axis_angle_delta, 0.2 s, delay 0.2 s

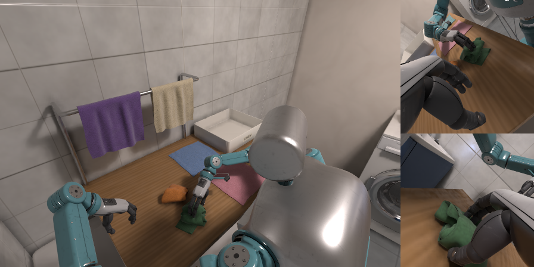R 422 39 29, -8 39 -92, -18 90 40, 59, tips 15 11 124, 21 86 126, 4 83 126. L 517 318 143, 0 1 -100, 18 98 1, 50, tips 15 -14 124, 21 -79 126, 4 -79 125. Base. Camera 30 456 762, 57 -64 -51, -75 -66 -1

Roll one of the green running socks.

right position: -0.1 0.4 -0.4; rotation: 0.97 0.25 -0.02 1.3; gripper: 4.6; thumb: 0.0 0.6 0.0; index: 0.0 -0.6 -0.1; middle: 0.0 -0.8 -0.1
left position: 0.0 0.0 0.0; gripper: 5.0; thumb: 0.0 0.0 0.0; index: 0.0 -0.1 -0.1; middle: 0.0 0.0 0.0
